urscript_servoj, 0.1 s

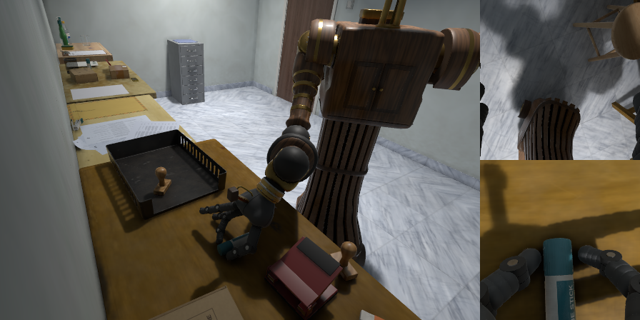R joints 41 2 70 -27 -83 129, 758 -366 808, 43 -48 -76, -71 -70 5, 32, tips 0 -26 144, 23 103 129, 0 24 146, -23 99 133. L joints 6 123 126 -63 59 -35, 449 364 1047, 28 -11 -95, 36 -91 21, 126, tips 0 76 145, 23 -74 147, 0 -74 147, -23 -74 147. Torso joints 625. Camera 1165 -260 1285, -84 -17 -51, -23 97 5
servoj([0.7220, 0.0320, 1.2302, -0.4776, -1.4554, 2.2602]) # right
rq_move(191) # right
set_thumb([0.000, -0.026, 0.144]) # right
set_index([0.023, 0.103, 0.129]) # right
set_middle([0.000, 0.024, 0.146]) # right
set_ring([-0.023, 0.099, 0.133]) # right
servoj([0.1061, 2.1428, 2.2018, -1.0917, 1.0341, -0.6093]) # left
rq_move(0) # left
set_thumb([0.000, 0.076, 0.145]) # left
set_index([0.023, -0.074, 0.147]) # left
set_middle([0.000, -0.074, 0.147]) # left
set_ring([-0.023, -0.074, 0.147]) # left
set_torso([0.625])

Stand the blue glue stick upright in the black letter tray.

servoj([0.7226, 0.0320, 1.2291, -0.4778, -1.4553, 2.2600]) # right
rq_move(205) # right
set_thumb([0.000, -0.022, 0.145]) # right
set_index([0.023, 0.102, 0.129]) # right
set_middle([0.000, 0.020, 0.147]) # right
set_ring([-0.023, 0.102, 0.129]) # right
servoj([0.1055, 2.1441, 2.2016, -1.0907, 1.0331, -0.6097]) # left
